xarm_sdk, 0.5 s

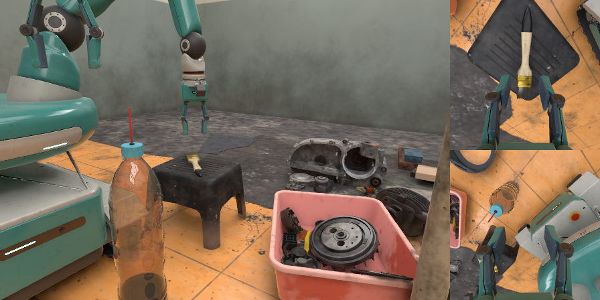R 423 -2 492, 0 0 -100, -70 -71 0, 58. L 282 440 304, 1 0 -100, -67 -74 0, 42. Camera 851 -244 487, -54 80 -27, 83 56 1
right.set_servo_cartesian([423.2, -1.6, 492.3, -179.9, -0.1, -44.5])
right.set_gripper_position(510)
left.set_servo_cartesian([281.7, 440.0, 303.9, -179.8, -0.2, -42.2])
left.set_gripper_position(368)

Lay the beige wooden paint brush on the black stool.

right.set_servo_cartesian([423.2, -1.6, 492.2, -179.8, -0.1, -44.5])
left.set_servo_cartesian([281.7, 440.1, 306.5, -179.9, -0.3, -42.2])
